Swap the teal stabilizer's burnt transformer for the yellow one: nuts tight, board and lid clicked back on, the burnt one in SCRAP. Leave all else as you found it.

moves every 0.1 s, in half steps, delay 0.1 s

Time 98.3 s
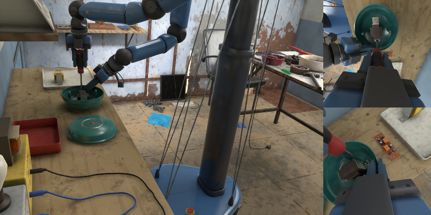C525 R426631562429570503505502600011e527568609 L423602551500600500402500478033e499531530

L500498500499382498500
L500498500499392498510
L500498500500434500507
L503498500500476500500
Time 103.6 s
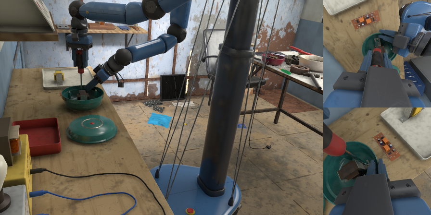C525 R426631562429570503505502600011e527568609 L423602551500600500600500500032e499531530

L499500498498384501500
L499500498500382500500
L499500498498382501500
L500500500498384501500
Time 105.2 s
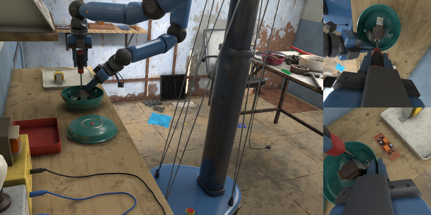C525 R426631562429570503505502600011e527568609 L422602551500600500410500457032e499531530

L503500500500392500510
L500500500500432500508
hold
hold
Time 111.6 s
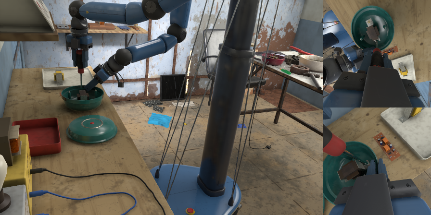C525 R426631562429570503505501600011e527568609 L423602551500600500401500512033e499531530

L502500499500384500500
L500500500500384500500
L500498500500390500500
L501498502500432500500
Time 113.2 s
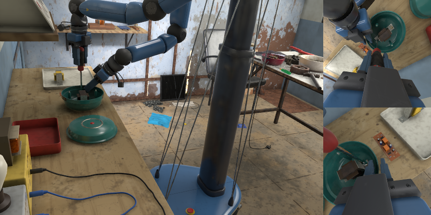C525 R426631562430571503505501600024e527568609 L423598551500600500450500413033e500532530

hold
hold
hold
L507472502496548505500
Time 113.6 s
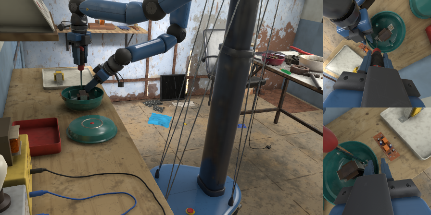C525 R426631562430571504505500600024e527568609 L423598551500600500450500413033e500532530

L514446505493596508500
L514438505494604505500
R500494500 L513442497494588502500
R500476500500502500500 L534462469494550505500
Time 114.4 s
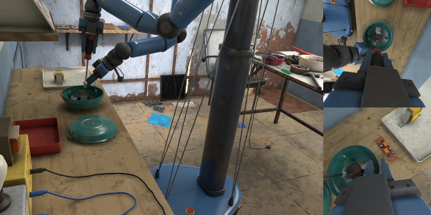C525 R426624561431572503502498600024e527568610 L435583541488599494405487471033e516549525

R495496484525434480500 L557494410494480512500
R495502486527428479500 L553496408494478512500
R495504486528426478500 L553496406494476512500
R495502484530426480500 L555494402495476514500
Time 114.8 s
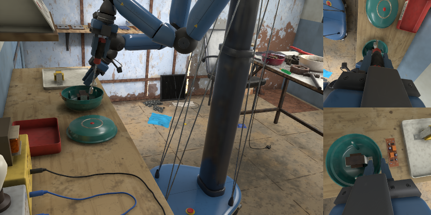C525 R425623558445582487455483588024e525567608 L449581521480597488412477459033e531559517

R497502482530426480500 L557494400497476515500
R499502486530426480500 L557494403497476515500
R499502488528426478500 L556492406497476515500
R495502491528426478500 L555492407498476517500
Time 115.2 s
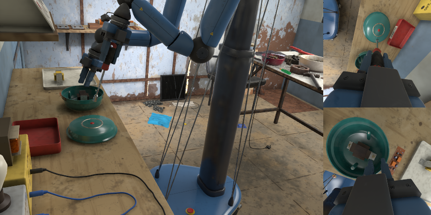C525 R424624555468593482413479544024e513566603 L461580500472594481424467445033e547565511

R494500492528426478500 L553492406498474517500
R495500494528426478500 L555492404498472517500
R495500494530430480500 L556492406501472517500
R496498495520452487500 L556492406503472520500
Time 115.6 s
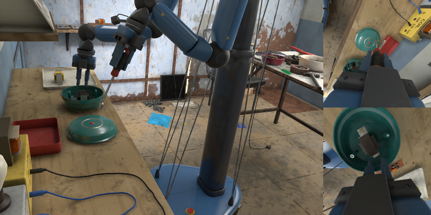C525 R423625553493599492401492486024e498560595 L474578479465590474441457432033e561567509

L555492404503472520500
L556492406504470522500
L557490408506468524500
L557490408506468524500
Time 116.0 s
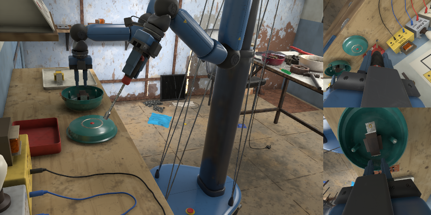C525 R422624552500600500406500465024e492557591 L486577457457585469464452420033e570568512

R500500500500500500500 L553492408507470522500
L535496437505480516500
L512498476
L500498497500498500500
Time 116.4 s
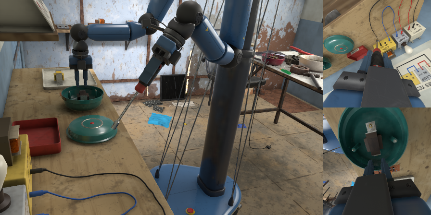C525 R423624552500600500406500465024e492557591 L497575439450579464489453412033e571568514

hold
hold
hold
hold
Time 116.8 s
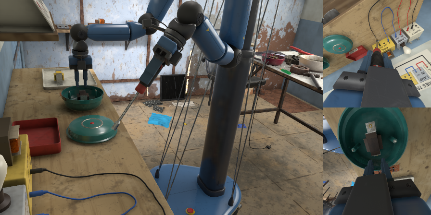C525 R422624552500600500406500465024e492557591 L497575439451579463490453412033e571568513

L498500501
hold
hold
hold
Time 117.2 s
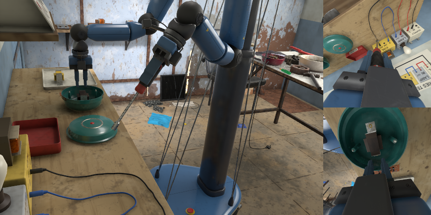C525 R423624552500600500406500465024e492557591 L497575439451579463490453412033e571568513

hold
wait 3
R502530499500498500500
R502558499500496500500
R500560500
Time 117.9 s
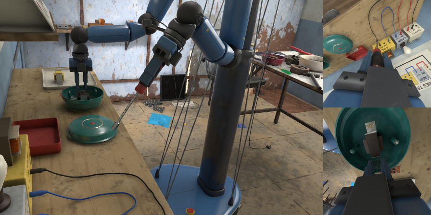C525 R423629552500600500407500464024e492556590 L497575439451579463490453412033e571568514

R500550500
R500536500
R501520502
R501510502
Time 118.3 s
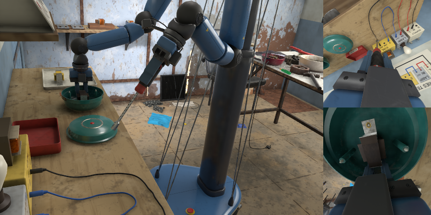C525 R423639552500600500407500464024e489555589 L497575439451579463490453412033e571568514

hold
hold
R500498500500500500476
hold
hold
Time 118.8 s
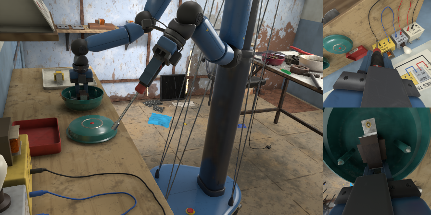C525 R423640552500600500407500464024e488554588 L497575439451579463490453412033e571568514

hold
hold
hold
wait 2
R500500500500480500500
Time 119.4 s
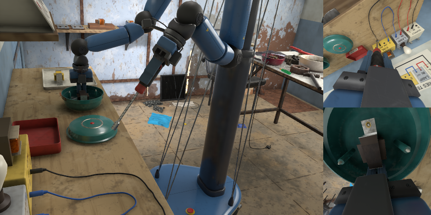C525 R423640552500600500407500464009e488554588 L497575439451579463490453412033e571568514

R500500500500464500500
R500494500500476500500
R501484502
R501450502500514500500
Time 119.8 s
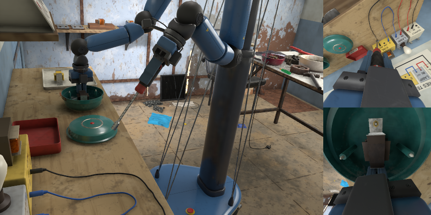C525 R423639552500600500414500449009e488554588 L497575439451579463490453412033e571568514

R504418505500528500500
R521430527500524500500
R539460553499514498500
R551484572
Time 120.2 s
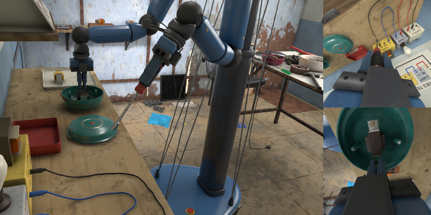C525 R424626554499600500408499461009e494558592 L497575439451579463490453412033e571568513

R556500578
R549524566
R534548547
R516572523
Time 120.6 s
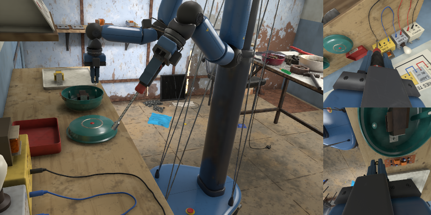C525 R435626569500600499407500463009e508565602 L497575439451579463490453412033e571568513

R505584506
R500562500
R500532500
hold
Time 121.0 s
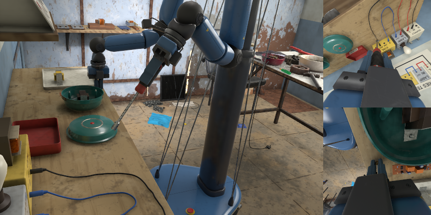C525 R437642572500600500407500463009e509565603 L497575439451579463490453412033e571568513

R501500502
hold
R500500500
R500500500500502500515
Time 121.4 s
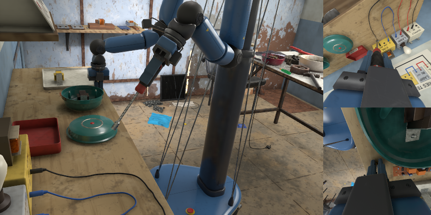C525 R438643573500600500407500463009e509565603 L497575439451579463490453412033e571568514

hold
R500500500
hold
hold
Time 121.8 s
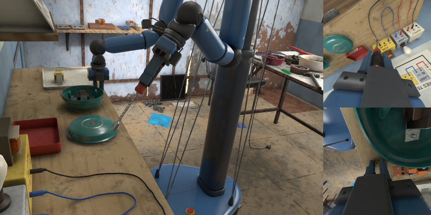C525 R437643573500600500407500464024e509565603 L497575439451579463490453412033e571568514

hold
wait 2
R500454500500512500500
R500412497500528500500
R499412488500540500500
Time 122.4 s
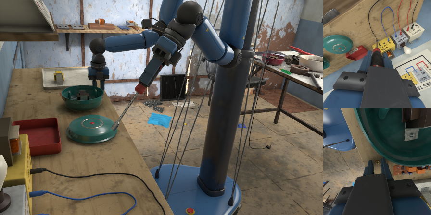C525 R437639573500600500405500468024e510565603 L497575439451579463490453412033e571568514

R498432478502550499500
R496456468502574499500
R493478462500594500500
R493490455500602500500
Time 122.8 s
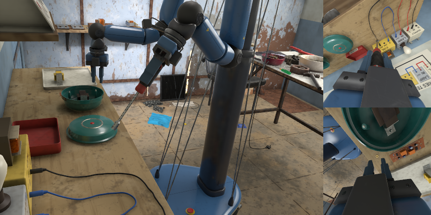C525 R437624568500600500400500509024e509565602 L497575439451579463490453412033e571568514

R493496452499606498500
R494496449500606500500
R494498449500606500500
R492496448498606501500
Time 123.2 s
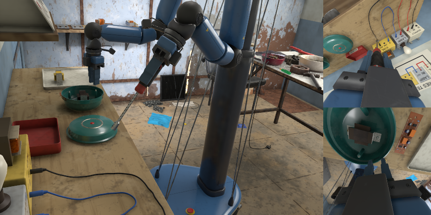C525 R435623558500600501437500577024e505563597 L497575439451579463490453412033e571568513

R493492445498606501500
R494496446500604500500
R492500448499604498500
R493498445499606498500
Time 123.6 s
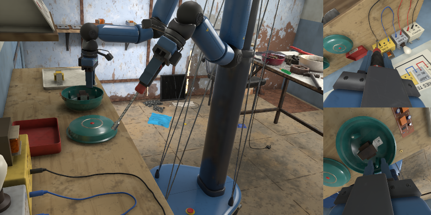C525 R434622546500600501512499599024e500560591 L497575439451579463490453412033e571568514

R493496445500606500500
R493508445500604500500
R494518449498598501500
R497514470498560501500
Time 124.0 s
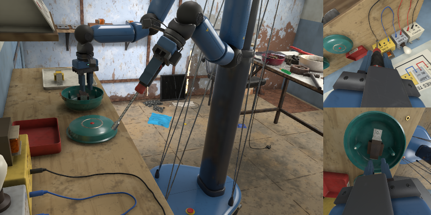C525 R432623533501600500580499560024e494555583 L497575439451579463490453412033e571568514

R500504490500520500500
R500500500500504500500
hold
hold
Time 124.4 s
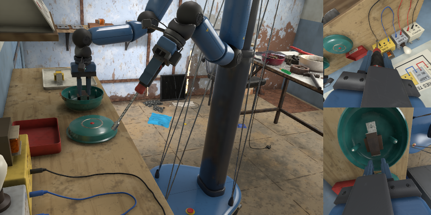C525 R431625529500600500593500536024e492553580 L497575439451579463490453412033e571568513

R501528502
R500558500
R500560500
R500546500
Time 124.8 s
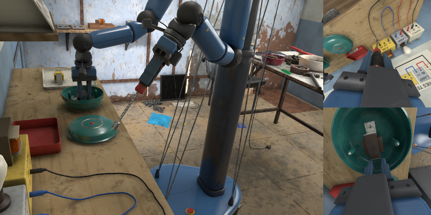C525 R432631529500600500593499536024e491552579 L497575439451579463490453412033e571568514

R500534500
R500520500
R501510502
hold
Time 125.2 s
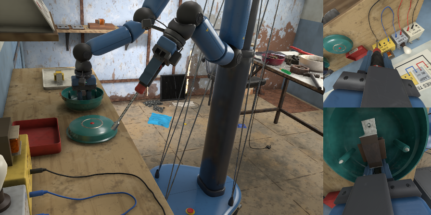C525 R432639529500600500593500536024e488549576 L497575439451579463490453412033e571568513

hold
R500498500500500500476
hold
hold
hold
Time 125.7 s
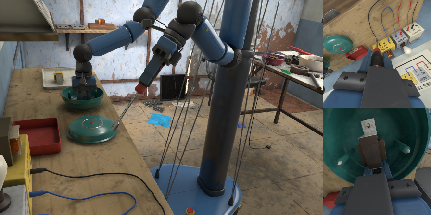C525 R432640529500600500593500536024e488549576 L497575439451579463490453412033e571568514

hold
hold
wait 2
R500500500500480500500
R500500500500464500500
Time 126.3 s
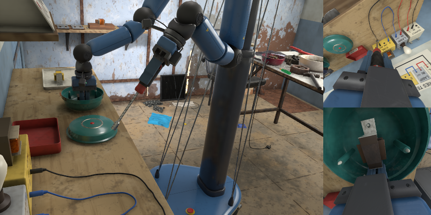C525 R432640529500600500593500536009e488549576 L497575439451579463490453412033e571568514

R500494500500474500500
R500484500500494500500
R500448500500514500500
R507418499500528500500
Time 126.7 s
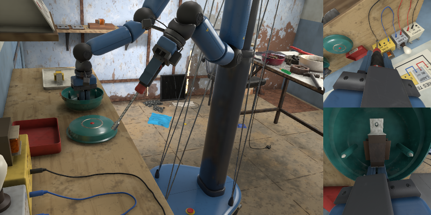C525 R431638529500600500586500551009e488550577 L497575439451579463490453412033e571568514

R535430493500524500500
R566462487500514500500
R587486481
R596500477
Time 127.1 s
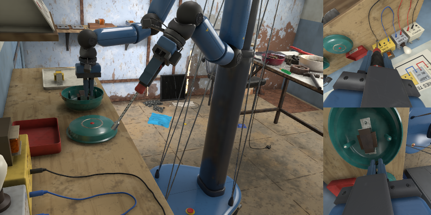C525 R439625528500600500593501537009e497556582 L497575439451579463490453412033e571568513

R581522480
R559546488
R531572494
R509584498
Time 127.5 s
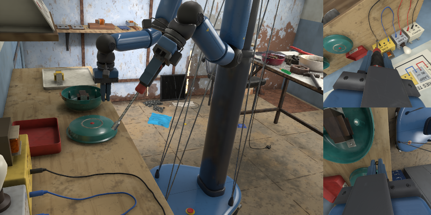C525 R456629523500600500593500537009e507560584 L497575439451579463490453412033e571568513

R500562500
R500534500500502500500
hold
R500500500
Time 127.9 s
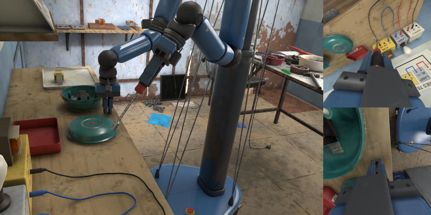C525 R457643523500600500593500536009e505559582 L496575439451579463490453412033e571568513

hold
hold
R500500500500500500515
hold
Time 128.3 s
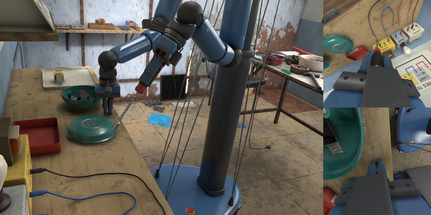C525 R457643523500600500593500536009e505559582 L497575439451579463490453412033e571568514

hold
hold
hold
hold
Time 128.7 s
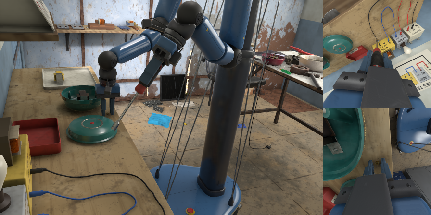C525 R457643523500600500593500536024e505559581 L497575439451579463490453412033e571568514

hold
hold
R500458500500486500500
R498418501500474500540
R493412508500468500540
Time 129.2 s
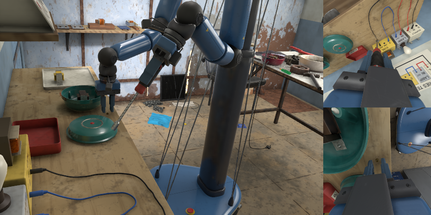C525 R457637523500600500591500543024e506559583 L497575439451579463490453412033e571568514

R482426516500460500540
R464448525500436500540
R449470535501414502540
R438482541503408510533
